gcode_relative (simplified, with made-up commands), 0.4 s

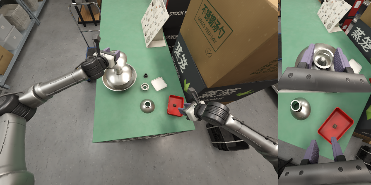R 402 -231 161, 36 30 -88, 64 -77 0, 33. L 651 171 295, 91 -26 -33, -28 -96 0, 49. Base. Camera 221 4 716, 43 3 -90, 6 -100 0

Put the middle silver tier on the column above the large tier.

T2 G91 G1 X0.1 Y-0.7 Z-45.2 A0.0 B0.0 C0.0 S39.2
